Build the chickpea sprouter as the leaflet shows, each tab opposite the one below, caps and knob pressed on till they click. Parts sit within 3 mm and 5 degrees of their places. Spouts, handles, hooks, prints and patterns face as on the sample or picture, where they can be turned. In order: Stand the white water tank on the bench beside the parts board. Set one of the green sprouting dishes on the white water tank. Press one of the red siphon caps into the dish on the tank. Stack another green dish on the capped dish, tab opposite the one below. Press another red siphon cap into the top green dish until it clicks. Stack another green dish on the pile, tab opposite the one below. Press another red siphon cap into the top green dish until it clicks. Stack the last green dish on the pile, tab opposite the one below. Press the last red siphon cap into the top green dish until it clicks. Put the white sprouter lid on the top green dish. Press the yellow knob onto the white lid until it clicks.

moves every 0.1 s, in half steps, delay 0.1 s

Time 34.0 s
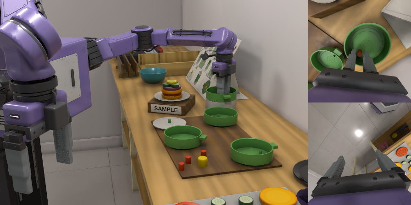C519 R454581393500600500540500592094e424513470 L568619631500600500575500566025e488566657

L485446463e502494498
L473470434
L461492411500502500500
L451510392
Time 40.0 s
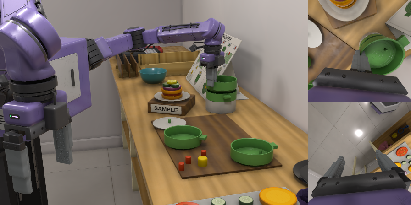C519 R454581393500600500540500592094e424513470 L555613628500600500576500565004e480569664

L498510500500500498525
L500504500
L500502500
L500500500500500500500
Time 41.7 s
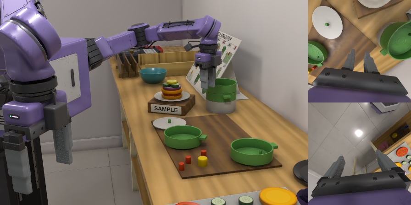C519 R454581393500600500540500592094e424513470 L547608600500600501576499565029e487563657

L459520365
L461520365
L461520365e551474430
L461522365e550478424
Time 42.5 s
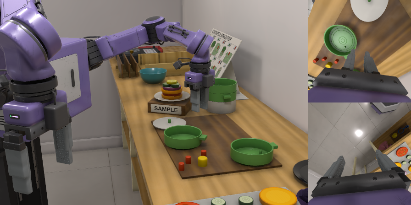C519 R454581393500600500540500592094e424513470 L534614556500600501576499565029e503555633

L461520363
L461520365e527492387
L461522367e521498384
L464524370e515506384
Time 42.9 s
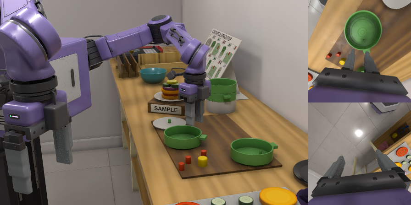C519 R454581393500600500540500592094e424513470 L529617537500600501576500565029e507553619

L466526378e509510387
L474528402
L480528427
L491524457
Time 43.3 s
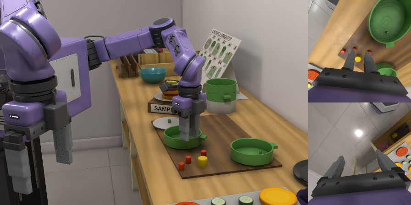C519 R454581392500600500540500592094e424513470 L523622517500600501576500565029e509555598

L496516478
L499510492
hold
hold
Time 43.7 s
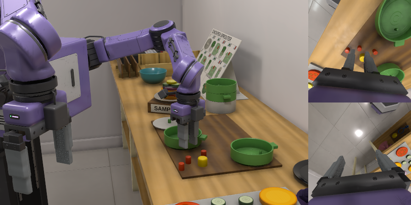C519 R454581393500600500540500592094e424513470 L522625514500600500576500565029e509556595

hold
L500512502
L500526502
L500548502
L500558502e506532498
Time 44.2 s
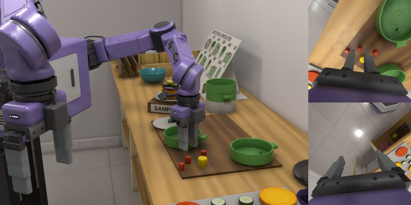C519 R454581393500600500540500592094e424513470 L522627514500600500576500565029e509557595

L498558500
L498546500
L498528500
hold
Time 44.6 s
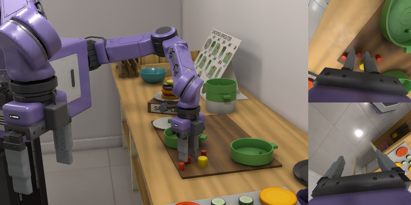C519 R454581393500600500540500592094e424513470 L522636514500600500576500565029e510562595

L500504500
L500500500500500500471
hold
hold
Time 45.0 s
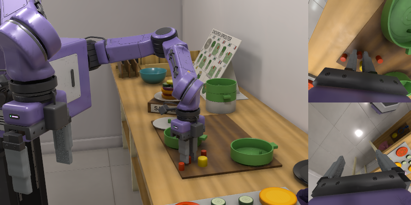C519 R454581393500600500540500592094e424513470 L522637514500600500576500565016e510562595

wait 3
L500484500
L502466506
L508446525
L516434551500502500500e498472556
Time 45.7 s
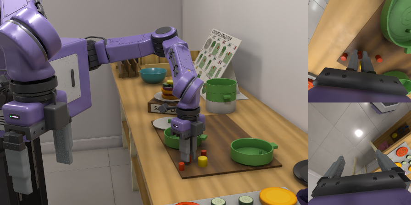C519 R454581393500600500540500592094e424513470 L522634514500600500576500565015e510559596

L527436584e499478584
L537444609500504500500e494484607
L542456627500506500500e489488615
L543464635500508502500e482496622
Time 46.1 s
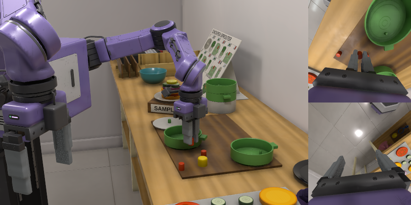C519 R454581393500600500540500592094e424513470 L527624527501600499577500564015e509556612

L543468639502510502500e475504618
L545470639502512502500
L545470639502514500500
L545470639502514500500
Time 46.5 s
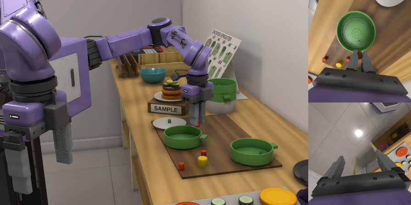C519 R454581393500600500540500592094e424513470 L533619547500600499580501560015e506557626

L545472639502514500500e455518594
L545470639502514500500e455524586
L545470639502514500500
L545470639502516500500
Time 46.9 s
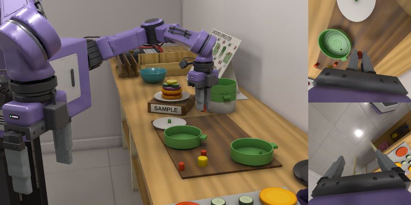C519 R454581393500600500540500592094e424513470 L541613572500600499585500552015e497560645

L545472639502516500500
L545472639502516500500
L545472639502514500500
L545472639502514500500
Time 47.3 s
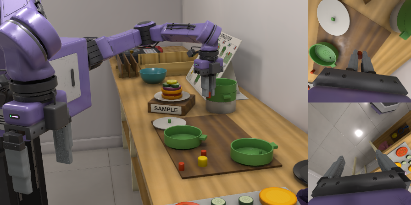C519 R454581393500600500540500592094e424513470 L548609591500600499589500546015e491562653

L545474639502514500500
L545476639500514500500
L545480639500512500500
L545484639500512500500
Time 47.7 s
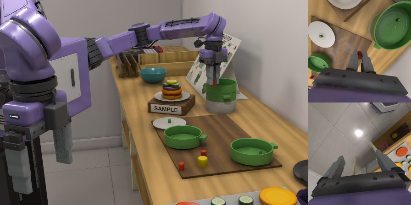C519 R454581393500600500540500592094e424513470 L556604616500600499593500537015e485564659

L543492637502510500500
L542500629502508500500
L534510606502506500500e500510500
L526518580
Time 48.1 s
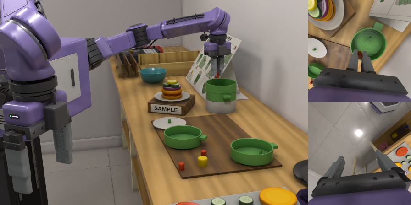C519 R454581393500600500540500592094e424513470 L562603635500600499595501533015e484565660

L516520547502504500500
L508516523
L503510508
hold
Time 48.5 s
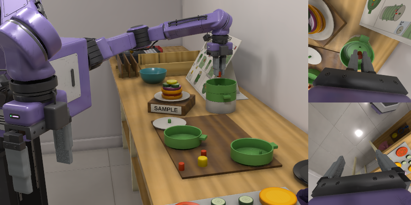C519 R454581393500600500540500592094e424513470 L565606646500600500595500530015e484566660

hold
L500500500
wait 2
L500516498
L498532498
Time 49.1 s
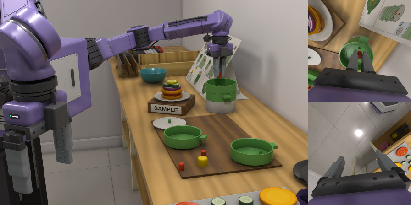C519 R454581393500600500540500592094e424513470 L565606646500600500595500530015e484566660

L498544500
L498546500
L500542500
L500536500
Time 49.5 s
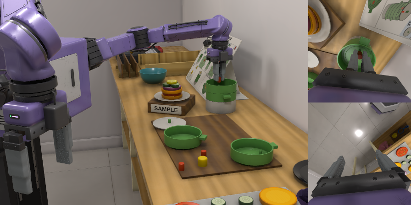C519 R454581393500600500540500592094e424513470 L565613646500600500595500530015e483568661

L500534500
L500532500
L500530500
L500538500500500500500
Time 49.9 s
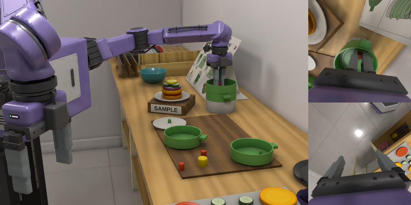C519 R454581392500600500540500592094e424513470 L565617646501600500595499530015e483569661

L500540500
L500536500
L500520500
L500504500
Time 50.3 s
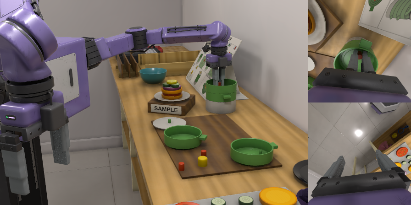C519 R453582392501600500540499592094e425513470 L565617646502600500595498530015e483569661

L500496500
L500492500
hold
hold
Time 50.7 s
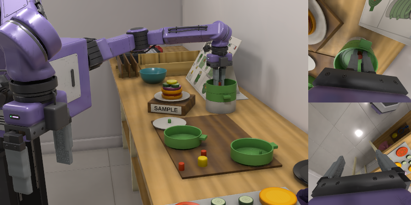C519 R454581393500600500540500592094e424513470 L565617646500600500595500530015e483569661

hold
hold
L500498500
hold
L500500500
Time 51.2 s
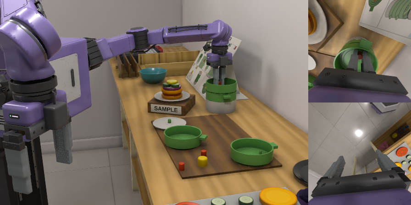C519 R454581393500600500540500592094e424513470 L565616646500600500595500530015e483568661

L500504502
L500506502
L500506502
L500504500500500500510
hold
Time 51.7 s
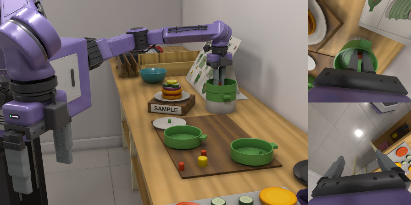C519 R454581393500600500540500592094e424513470 L565617646500600500595500530015e483568661

hold
L500500500
L500490500
L500474500
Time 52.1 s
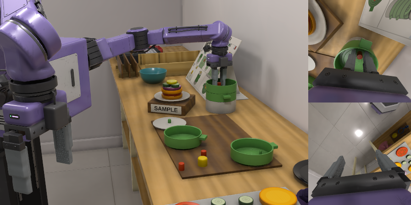C519 R454581393500600500540500592094e424513470 L565617646500600500595500530025e483568661

L498456496
L495444488
L489444465
L479458435
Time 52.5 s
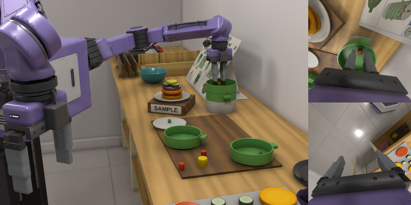C519 R454581393500600500540500592094e424513470 L565609644500600500595500530025e483567661

L468478404
L460498381
L456512369500502500500
L455522363e515502489
